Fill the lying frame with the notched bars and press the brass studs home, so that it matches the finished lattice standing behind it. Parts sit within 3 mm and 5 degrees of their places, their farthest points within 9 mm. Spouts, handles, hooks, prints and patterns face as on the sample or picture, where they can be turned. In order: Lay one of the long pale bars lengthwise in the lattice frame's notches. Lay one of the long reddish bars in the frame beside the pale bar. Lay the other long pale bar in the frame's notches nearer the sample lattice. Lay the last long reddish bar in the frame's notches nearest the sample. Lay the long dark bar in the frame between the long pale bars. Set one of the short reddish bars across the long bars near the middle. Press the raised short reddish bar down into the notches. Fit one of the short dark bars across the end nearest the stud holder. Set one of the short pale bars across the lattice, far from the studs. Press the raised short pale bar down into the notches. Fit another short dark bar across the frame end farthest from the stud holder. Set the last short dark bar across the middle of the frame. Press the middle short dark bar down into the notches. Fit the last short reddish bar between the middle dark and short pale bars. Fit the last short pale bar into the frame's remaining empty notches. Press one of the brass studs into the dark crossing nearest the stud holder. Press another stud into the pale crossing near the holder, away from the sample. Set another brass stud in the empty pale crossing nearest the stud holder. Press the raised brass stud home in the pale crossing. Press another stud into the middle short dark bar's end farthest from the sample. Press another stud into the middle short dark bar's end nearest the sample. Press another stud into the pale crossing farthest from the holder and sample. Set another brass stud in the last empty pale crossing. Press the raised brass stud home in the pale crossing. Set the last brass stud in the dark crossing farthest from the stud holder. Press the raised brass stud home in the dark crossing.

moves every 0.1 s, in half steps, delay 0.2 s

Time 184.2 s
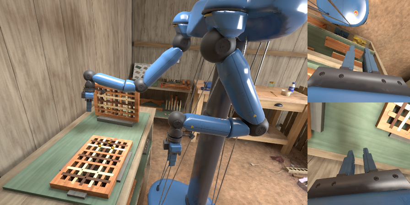C522 R396615481489599495534499406025e482571490 L528636391500600500511500401024e608576386

R457462593
R459460595499502501500
R460462596
R465464598
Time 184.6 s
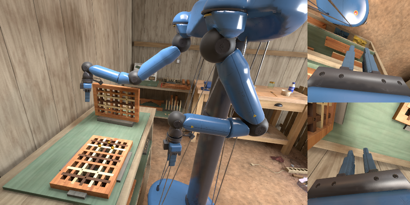C522 R387607502491599494533498406025e472561499 L528636391500600500511500401024e608576386

R470468600500502503500
R479476603499502504500
R496492606497500503500
R514508605497500503500
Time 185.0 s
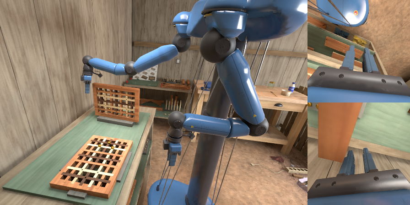C522 R379599524489599493532497405025e464548511 L528636391500600500511500401024e608576386

R532526598
R547542586500500503500
R556556574500498503500
R562564562
